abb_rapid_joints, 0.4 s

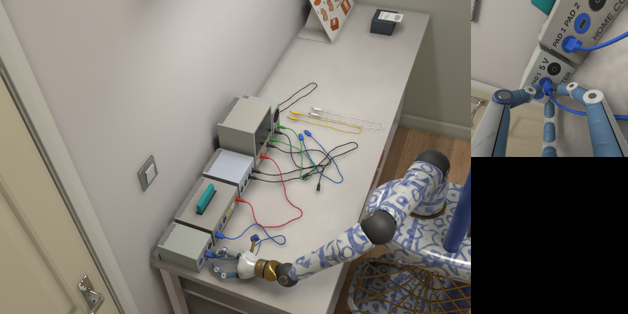R joints -78 79 -40 74 -86 37 -27, 624 451 864, 98 2 -17, -17 0 -99, 28, tips 0 -22 146, 20 11 147, -19 11 147. Torso joints 512. Base. Camera 68 1230 2287, 35 -61 -71, -90 -43 -8
MoveAbsJ [-78.0,79.0,-40.0,73.6,-85.8,36.9,-26.5], vmax, fine, tool0;
g_MoveTo 28.3;
Set_thumb [0.0,-21.9,146.5];
Set_index [19.7,10.9,146.7];
Set_middle [-19.2,11.0,146.9];
Set_torso [512.2];
Set_base [0.0,0.0,0.0];

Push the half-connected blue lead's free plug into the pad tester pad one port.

MoveAbsJ [-78.1,79.0,-40.2,74.2,-86.3,36.7,-25.7], vmax, fine, tool0;
g_MoveTo 11.4;
Set_thumb [0.0,-13.3,146.5];
Set_index [11.5,6.6,146.8];
Set_middle [-10.9,6.1,147.0];
Set_base [0.1,0.0,0.0];
